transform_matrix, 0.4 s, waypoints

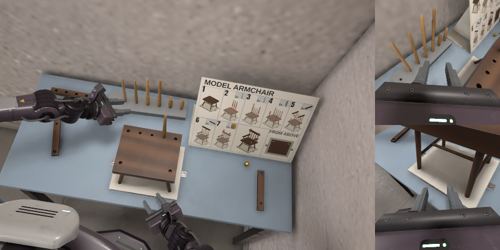R 331 -64 72, 47 67 -58, 82 -57 0, 40. L 564 160 177, 65 -47 -59, -58 -82 1, 34. Base. Camera 99 -167 1191, 44 9 -89, 39 -91 10
right matrix: 0.329 0.821 0.466 0.331 0.473 -0.570 0.671 -0.064 0.817 -0.001 -0.577 0.072; gripper: 0.040
left matrix: 0.490 -0.576 0.655 0.564 -0.337 -0.817 -0.467 0.160 0.804 0.008 -0.594 0.177; gripper: 0.034
base: 0.000 0.000 0.000

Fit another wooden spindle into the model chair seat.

right matrix: 0.329 0.822 0.465 0.331 0.473 -0.570 0.671 -0.064 0.817 -0.001 -0.577 0.072
left matrix: 0.429 -0.665 0.611 0.632 -0.376 -0.747 -0.549 0.240 0.822 0.006 -0.570 0.079
